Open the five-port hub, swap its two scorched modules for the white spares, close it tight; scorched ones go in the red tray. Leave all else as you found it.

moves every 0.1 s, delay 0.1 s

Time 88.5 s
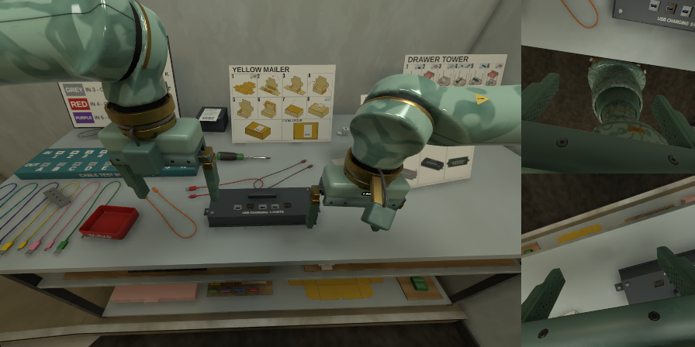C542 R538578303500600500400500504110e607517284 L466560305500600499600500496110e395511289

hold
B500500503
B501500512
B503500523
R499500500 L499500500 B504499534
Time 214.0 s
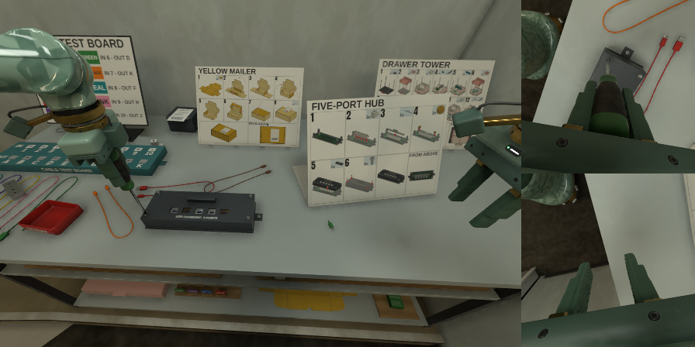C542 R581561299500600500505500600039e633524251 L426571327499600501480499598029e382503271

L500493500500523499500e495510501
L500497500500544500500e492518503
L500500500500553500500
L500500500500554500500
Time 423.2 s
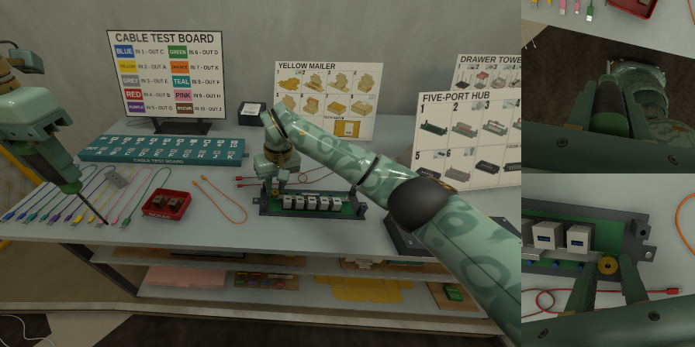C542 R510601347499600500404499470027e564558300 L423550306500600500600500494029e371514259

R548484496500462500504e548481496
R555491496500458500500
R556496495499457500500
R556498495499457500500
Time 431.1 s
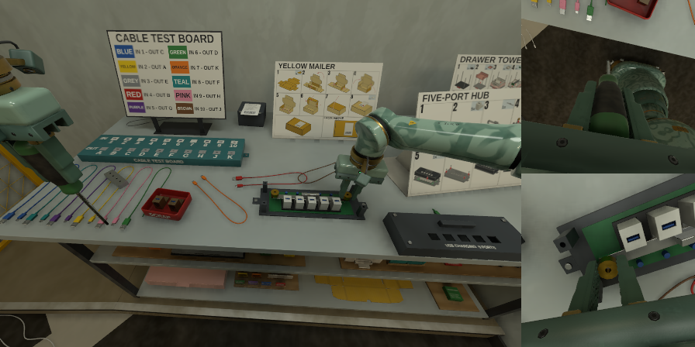C542 R561605345499600500404499528021e605534289 L423550306500600500600500494029e371514259

R500500500499556501500
R500500499499555501500
R500500499500554500500
R500500499499555500500
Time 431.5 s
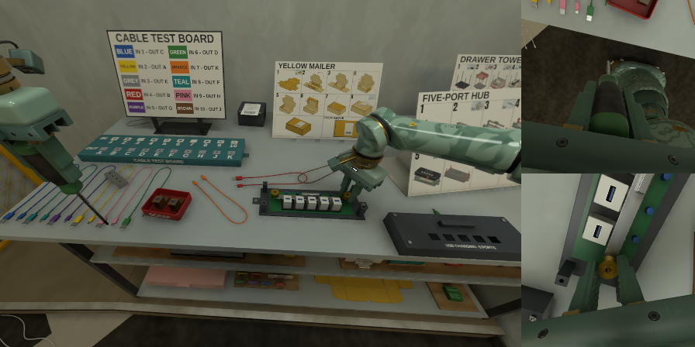C542 R561605345498600500458499591021e606537289 L423550306500600500600500494029e371514259

R500500499499555500500
R500500499499555500500
R500500499499555500500
R500500499499555500500
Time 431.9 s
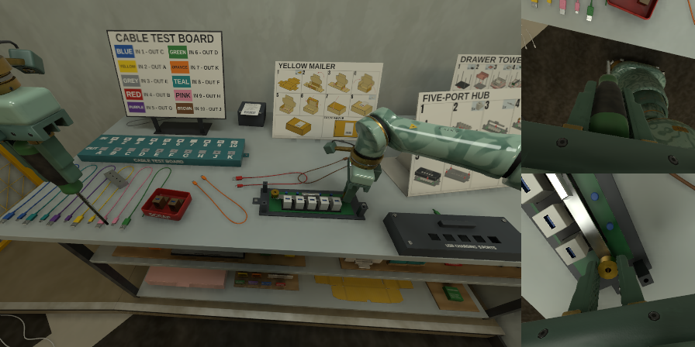C542 R561605345498600500540500592021e606540288 L423550306500600500600500494029e371514259

R500500499499555501500
R499500499499554501500
R499500499499555500500
R499500499499556500500
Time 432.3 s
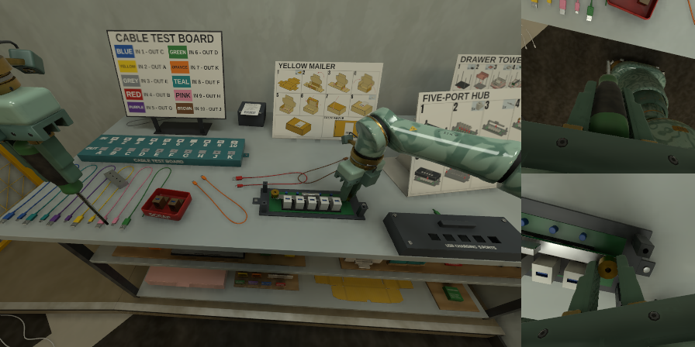C542 R562606345499600501595501532021e607543288 L423550306500600500600500494029e371514259

R499500499499554501500e499513499
R499500499499555501500
R499500499499555501500
R499500499499555501500
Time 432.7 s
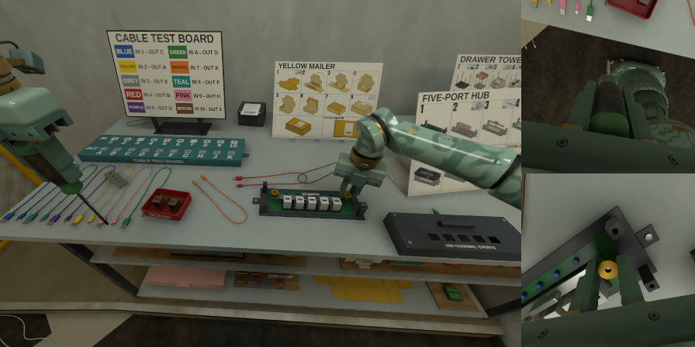C542 R562606345499600500586501449021e606548287 L423550306500600500600500494029e371514259

R499500499499555501500
R499500499499554501500
R498500499499555500500
R498500499499555500500
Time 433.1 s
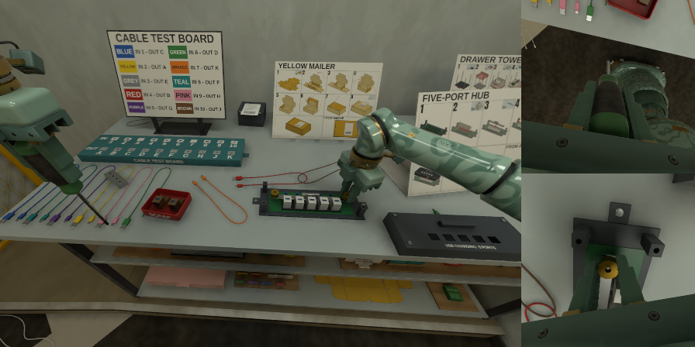C542 R562606345499600500520501402021e606552287 L423550306500600500600500494029e371514259

R498500499499555501500
R498500499499555501500
R498500499499551501500e498506500
R498500499500532501500
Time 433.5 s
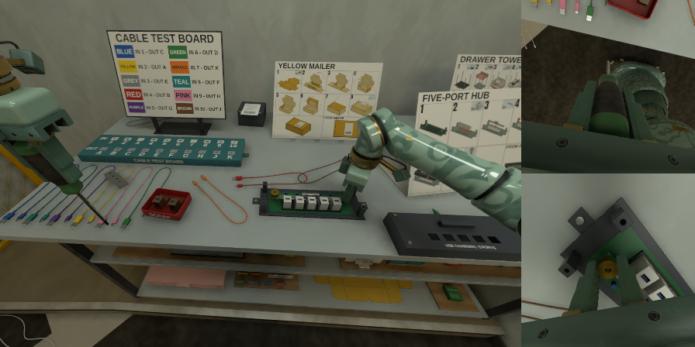C542 R562606345499600500439500420021e605557286 L423550306500600500600500494029e371514259

hold
hold
hold
R498500499499499501510
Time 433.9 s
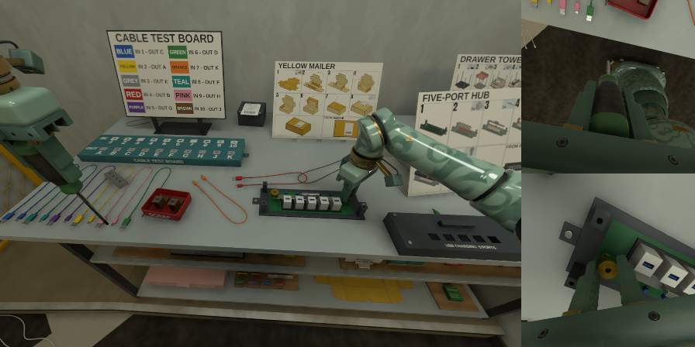C542 R562606345499600501419499441021e605557286 L423550306500600500600500494029e370514259

R498500499499499501506
hold
R500500500501500500500
R501496500
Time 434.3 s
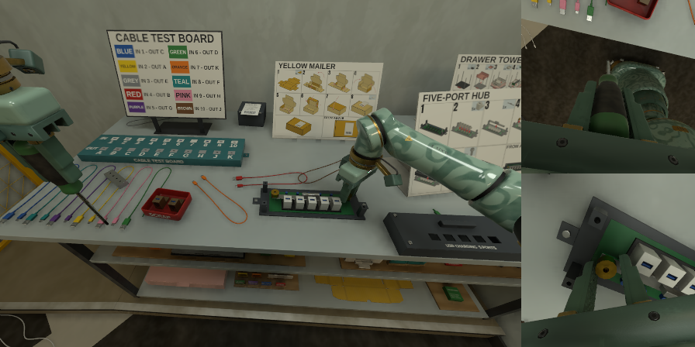C542 R561606345498600500420498440027e605557286 L423550306500600500600500494029e371514259

R501489500500500500500
R500488500500487500504
R500493499500465500500
R500497499500450500500
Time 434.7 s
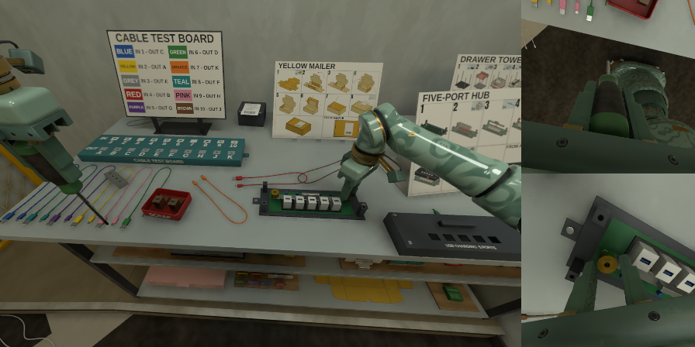C542 R561603345498600500425499434031e605555287 L423550306500600500600500494029e371514259

R500499500501446500500
R500499500501445500500
R501499499500445500500
R501499499500445500500
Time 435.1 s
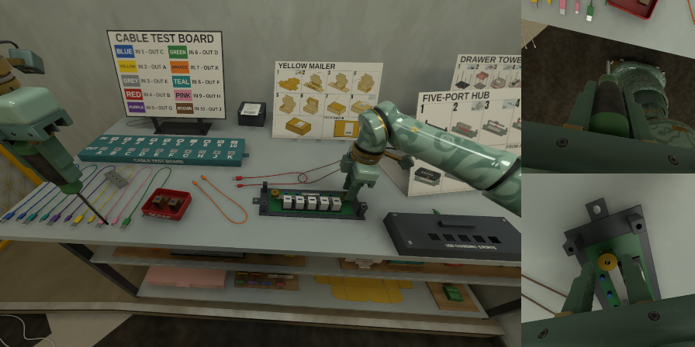C542 R561602345498600500495500400031e606550287 L423550306500600500600500494029e371514259

R500500500501445500500
R500500500501445500500
R500499499500446500500
R500499499500446500500
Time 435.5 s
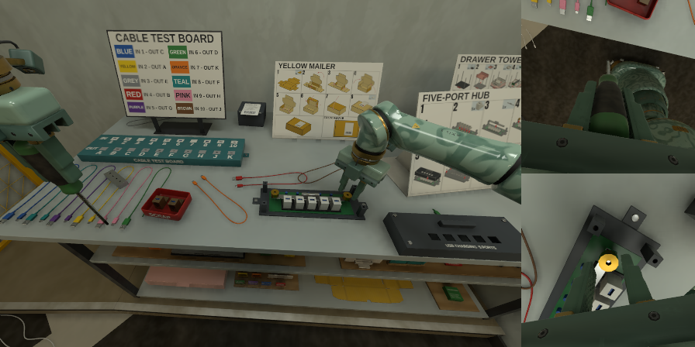C542 R561602345499600500572501430031e607545288 L423550306500600500600500494029e371514259

R500499500501445501500
R500499500501445501500
R500499499501445500500
R500499499501445500500
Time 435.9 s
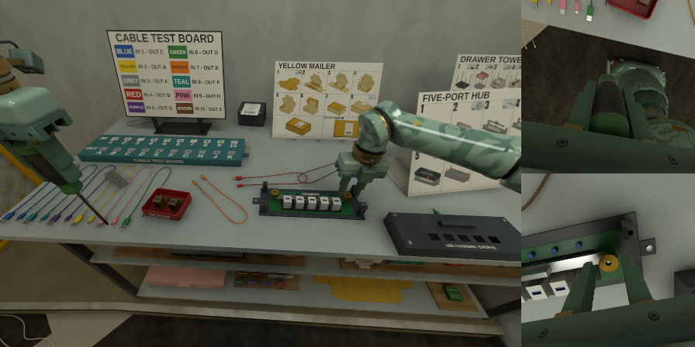C542 R561602345498600500600502507031e607541288 L423550306500600500600500494029e371514259

R500500500500445500500
R500499500500445500500
R500499500501445500500
R500499499501445500500
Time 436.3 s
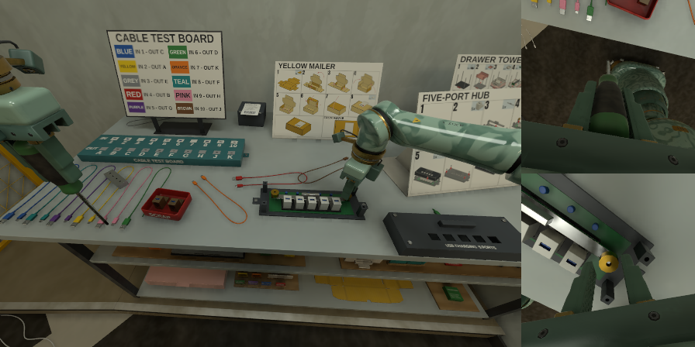C542 R561602345498600500561501579031e606538288 L423550306500600500600500494029e371514259

R501500499500445500500
R501499500500445500500
R500499500501445500500
R500499499501446500500
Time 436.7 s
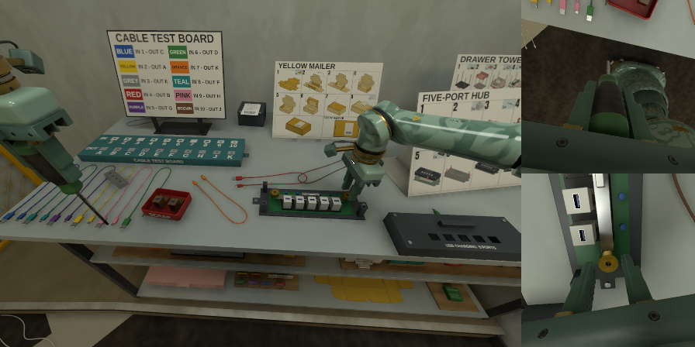C542 R561602345498600500480500598031e606535289 L423550306500600500600500494029e371514259

R500500499500446500500
R500499500500445500500
R500500500500445500500
R500502499500458500500
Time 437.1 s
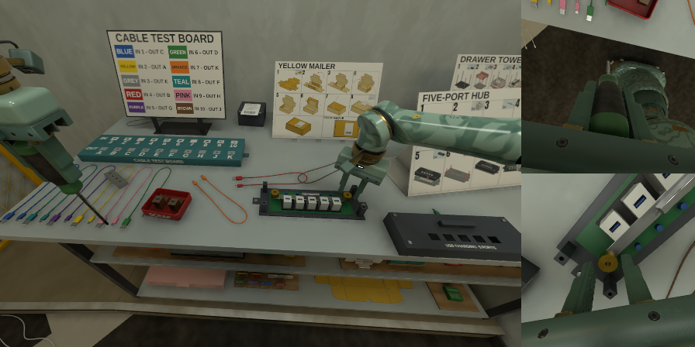C542 R561602345498600500414499550031e605532289 L423550306500600500600500494029e371514259

R500507499501480500500
R500509499
R500507500500500500500
R500504500500500500469
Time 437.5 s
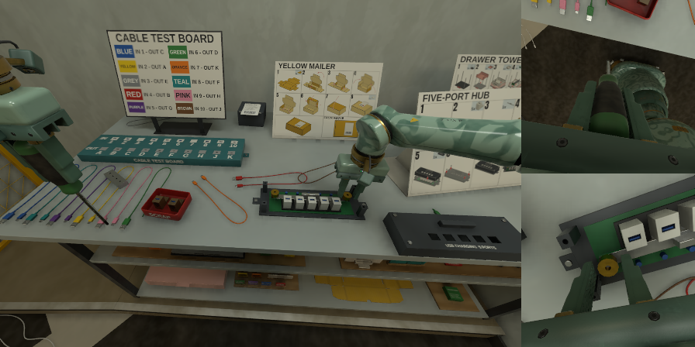C542 R561605345498600500401498514031e605532289 L423550306500600500600500494029e371514259

hold
hold
hold
R500500499500513500500
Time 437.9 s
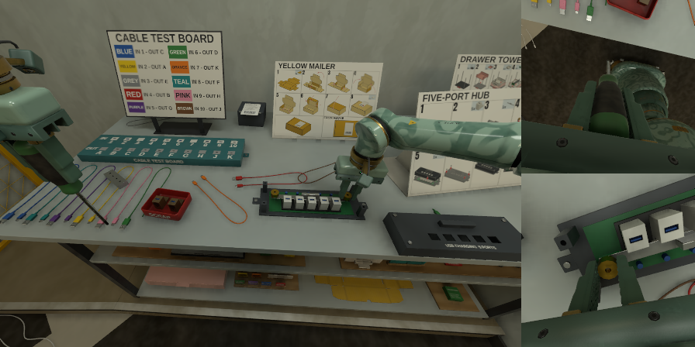C542 R561606345498600500401498514021e605533289 L423550306500600500600500494029e371514259

R500500499499535500500
R500500499499550500500
R500500499500555500500
R500500499499555500500
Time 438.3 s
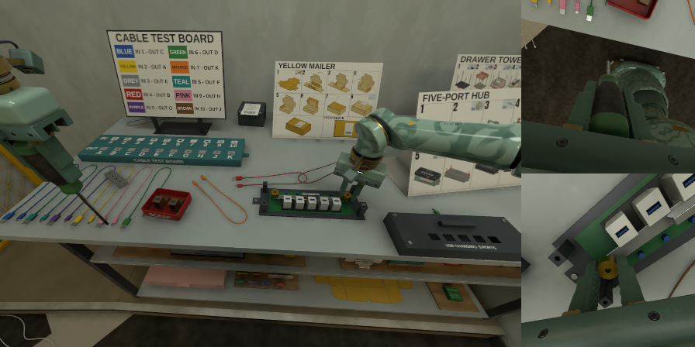C542 R561606345499600500418499557021e605534289 L423550306500600500600500494029e371514259

R500500499499554501500
R500500499500555500500
R500500499499556500500
R500500499499555501500
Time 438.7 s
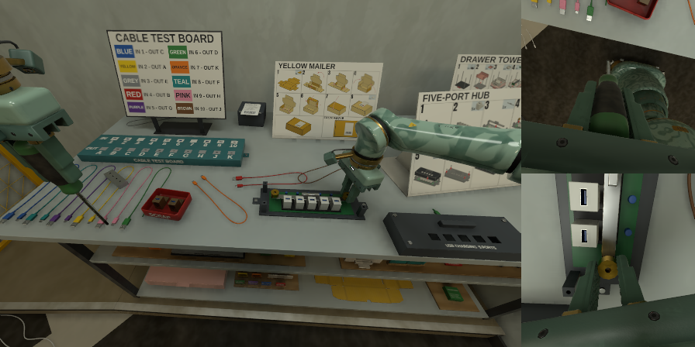C542 R561606345499600500488500599021e606537289 L423550306500600500600500494029e371514259

R500500499499555500500
R500500499499555500500e501511499
R500500499499555500500
R500500499499555500500
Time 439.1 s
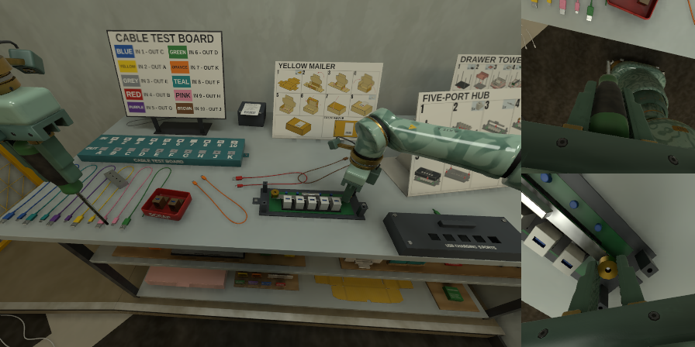C542 R562606345499600500566501575021e606540288 L423550306500600500600500494029e371514259

R500500499499555501500
R500500499499555501500
R500500499499555500500
R500500499499555500500
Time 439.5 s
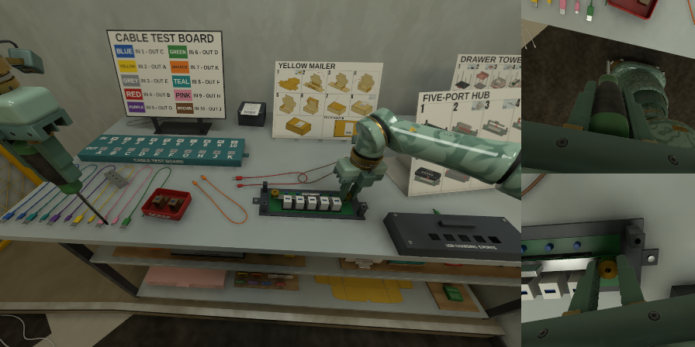C542 R562606345499600500600501500021e607544288 L423550306500600500600500494029e371514259

R500500499499555501500
R500500499499555501500
R500500499499555500500
R500500499499555500500
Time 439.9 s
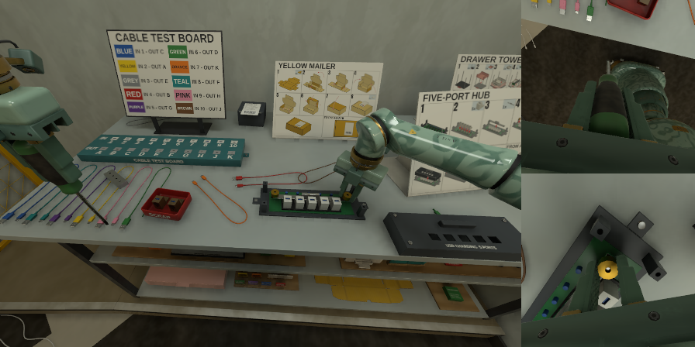C542 R562606345498600500566501425021e607548287 L423550306500600500600500494029e371514259

R500500499499555500500
R500500499499555500500
R500500499499555500500
R500500499499554500500
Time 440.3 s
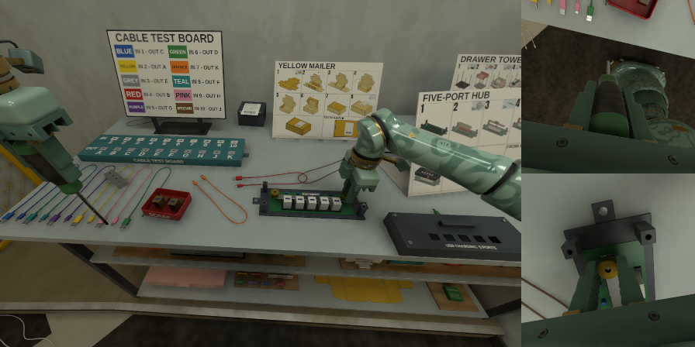C542 R562606345499600501487500401021e606552287 L423550306500600500600500494029e371514259

R500500499499554501500
R500500499499542501500
R500500499499520501500
hold
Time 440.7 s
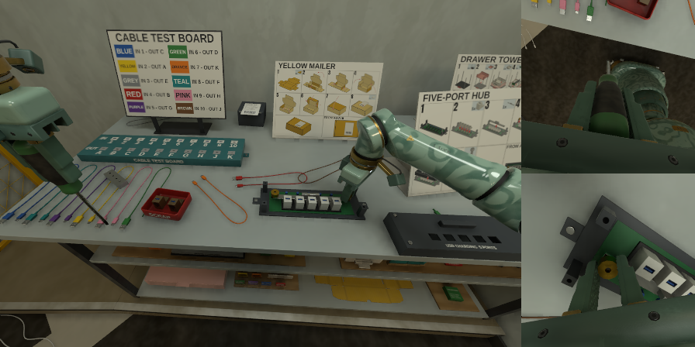C542 R562606345499600501423499437021e605556286 L423550306500600500600500494029e371514259

hold
R500500499499500500510
R500500499499500500506
R500499500
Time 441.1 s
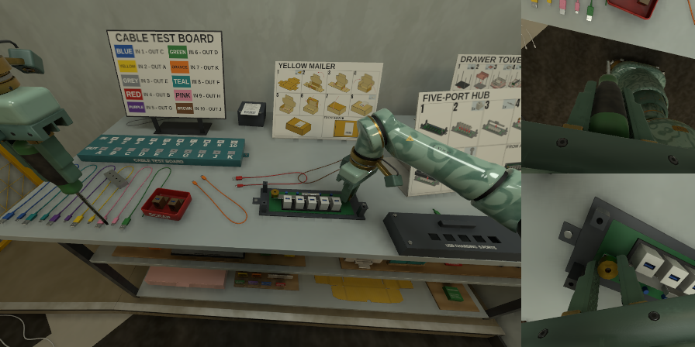C542 R562606345499600500419499441032e605557286 L423550306500600500600500494029e371514259

hold
R500498499
R500492499
R500487500501496500504
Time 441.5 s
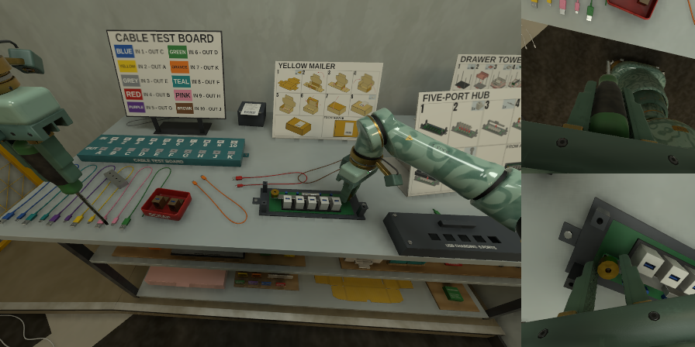C542 R562606345499600500420499441027e605556287 L423550306500600500600500494029e371514259

R500490500501476500500
R500495499500456500500
R500498500500447500500
R500499500500445500500
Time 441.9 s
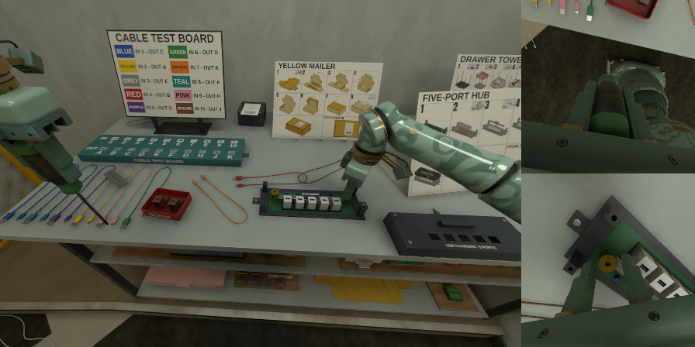C542 R562602345499600500445499416031e606552287 L423550306500600500600500494029e371514259

R500499499500446500500
R501499499501445500500
R501499499501445501500
R500499500500445501500
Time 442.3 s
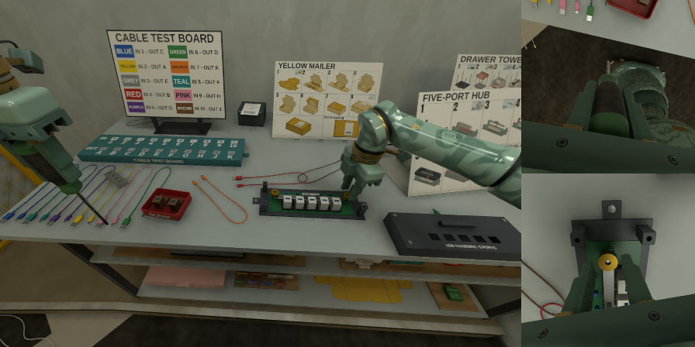C542 R562602345499600500526500403031e607547287 L423550306500600500600500494029e371514259

R499499500501445500500
R499500499501445500500
R500500499500445500500
R501499500501445500500
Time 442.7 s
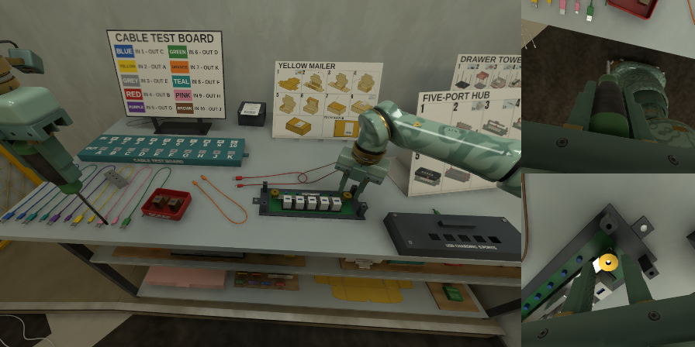C542 R561602345498600500590502456031e607543288 L423550306500600500600500494029e371514259

R500499500501445500500
R500499499500446500500
R500499499500445500500
R500499500501445500500
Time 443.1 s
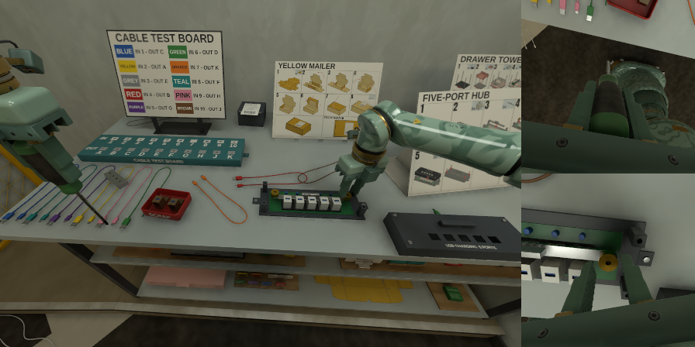C542 R561602345498600500593501538031e607539288 L423550306500600500600500494029e371514259

R500499500501445500500
R500500499500445500500
R500500499500445500500
R500499500500445500500
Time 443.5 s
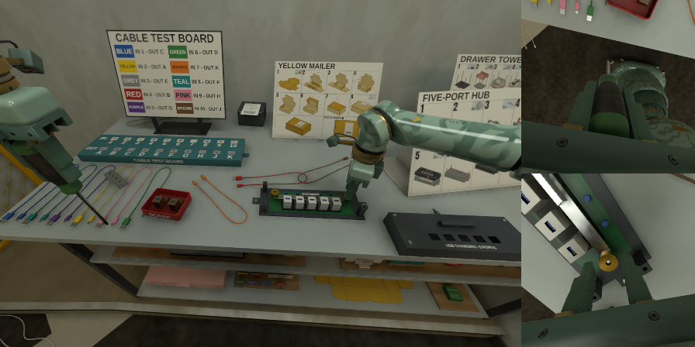C542 R561602345499600500533500594031e606536288 L423550306500600500600500494029e371514259

R500499500500446501500
R500499500501446501500
R500500499501445500500
R500499499501445500500
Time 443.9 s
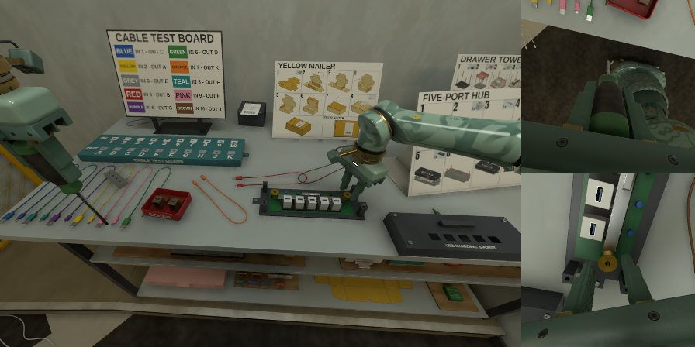C542 R561602345498600500451499587031e606533289 L423550306500600500600500494029e371514259

R500499499500445500500
R500500500500449500500
R500506500500469500500
R500510499500490500500
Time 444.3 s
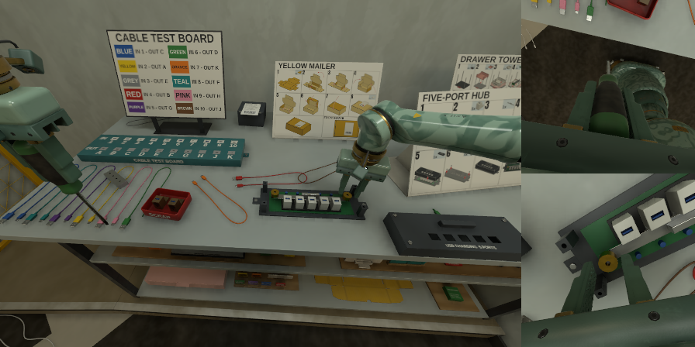C542 R561602345498600500403498523031e605531289 L423550306500600500600500494029e371514259

R500509499
R500505500500500500469
R500502499
R500501499
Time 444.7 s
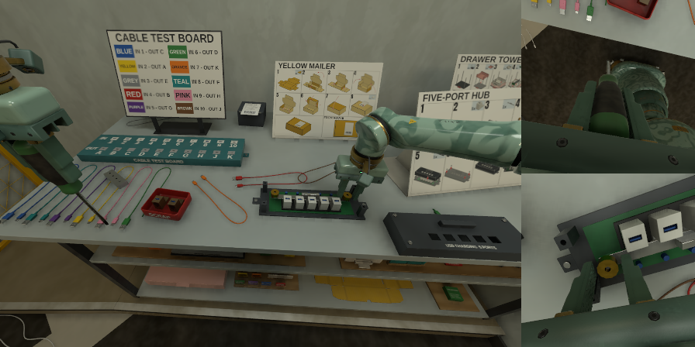C542 R561606345498600500401498514022e605533289 L423550306500600500600500494029e371514259

hold
R500501499500504500500
R500501499500524500500
R500501499500545500500
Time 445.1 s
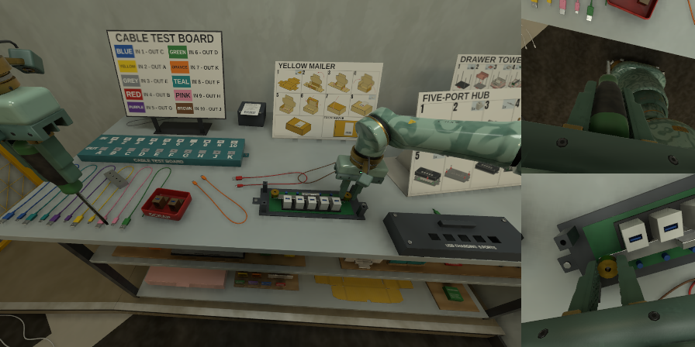C542 R561606345498600500401498516021e605533289 L423550306500600500600500494029e371514259

R500501499500554500500
R500501499499555500500
R500501499499555500500e501509499
R500501499499556500500
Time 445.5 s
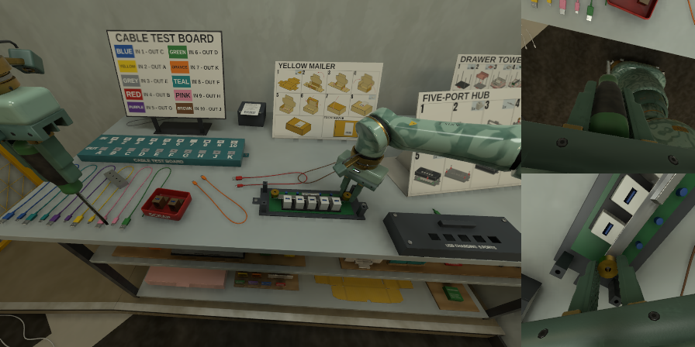C542 R561606345498600500439499579021e606535289 L423550306500600500600500494029e371514259

R500501499499556500500
R500501499499556500500
R500501499499556500500
R500501499499556500500
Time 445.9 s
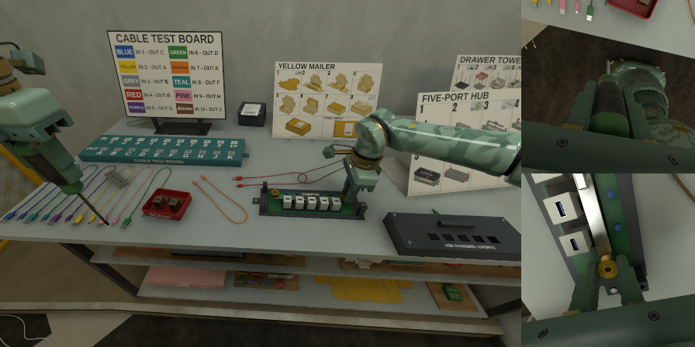C542 R562606345499600500519500598021e606538289 L423550306500600500600500494029e371514259

R500501499499556500500
R500501499499556501500
R500501500499556501500
R500501500499556500500
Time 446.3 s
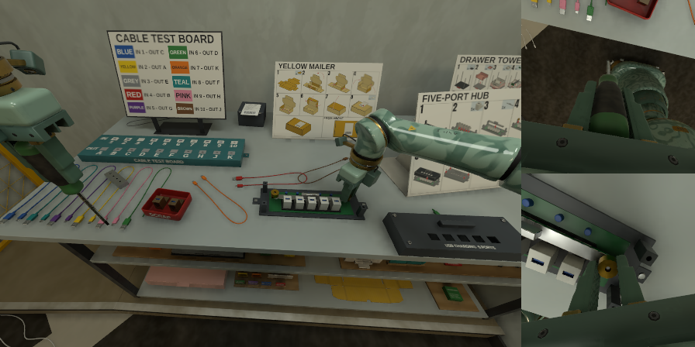C542 R562606345499600500586501551021e607542288 L423550306500600500600500494029e371514259

R500501500499556500500
R500501500500556500500
R500501500500555500500
R500501500500555500500
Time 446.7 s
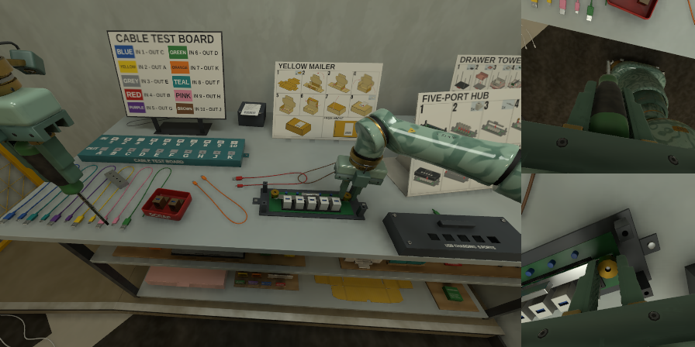C542 R562606345499600500595501469021e606545288 L423550306500600500600500494029e371514259

R500501500499556500500
R500501500499556501500
R500501500500555500500
R500501499500555500500e499515498
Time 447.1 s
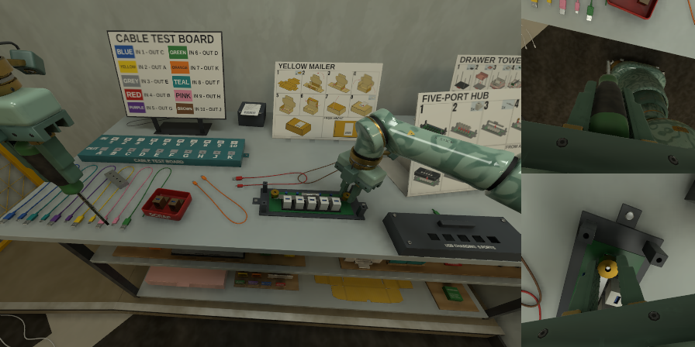C542 R562606345498600500540501408021e606549288 L423550306500600500600500494029e371514259

R500501499499556500500
R500501499499556501500
R500501499499555501500
R500501499499551500500
